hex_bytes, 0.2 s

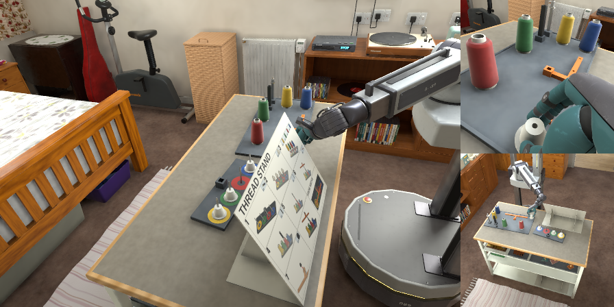R 181 647 908, -49 87 7, 15 1 99, 24, tips 15 28 122, 23 66 123, 6 68 123, -8 29 71, -16 30 62. Base. Camera 703, -5 59 81, 100 8 0

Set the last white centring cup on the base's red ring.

8627FF756800800800E798008008008008008008008008008017F87E5800800800800800800
